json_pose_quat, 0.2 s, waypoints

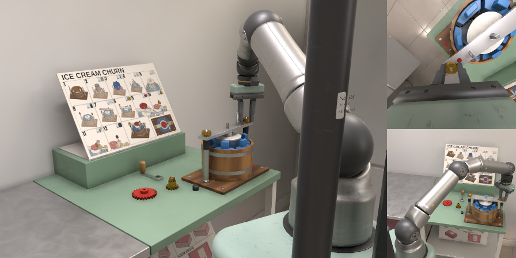R 673 -249 184, 0 0 -100, 23 97 0, 29. Base. Camera -409 505 512, 86 -43 -27, -45 -89 -1
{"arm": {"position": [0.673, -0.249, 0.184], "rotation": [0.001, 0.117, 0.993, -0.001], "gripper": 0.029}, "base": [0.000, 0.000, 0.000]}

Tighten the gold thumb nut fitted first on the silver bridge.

{"arm": {"position": [0.672, -0.248, 0.184], "rotation": [0.001, 0.140, 0.990, -0.001], "gripper": 0.014}}
